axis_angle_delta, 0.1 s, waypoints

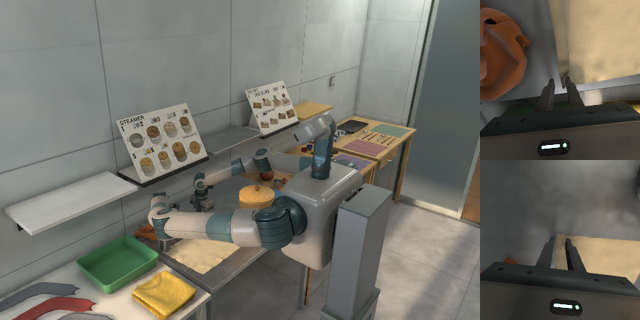R 749 -111 16, 0 0 -100, -100 0 0, 28. L 754 142 16, -1 0 -100, -100 0 1, 28. Base. Camera -455 1052 1126, 58 -71 -40, -77 -64 1

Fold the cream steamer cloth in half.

right position: 0.6 0.0 0.4; rotation: -0.98 -0.19 0.02 0.7
left position: 0.0 0.0 0.0; rotation: 0.47 -0.59 0.66 0.6
base: 0.1 -0.1 0.0
